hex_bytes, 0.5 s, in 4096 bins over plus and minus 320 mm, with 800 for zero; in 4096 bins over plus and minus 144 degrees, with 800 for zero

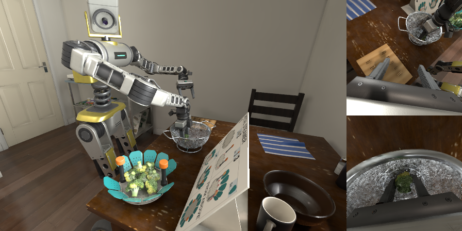R 70 444 791, 12 99 4, 46 -8 89, 45. L 100 281 1059, 19 76 -62, -96 0 -29, 76. Base. Camera 484, 0 37 93, 100 -1 0

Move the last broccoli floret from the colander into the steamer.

7FC7FF7A7800800800B128008008008008008004F9800800800
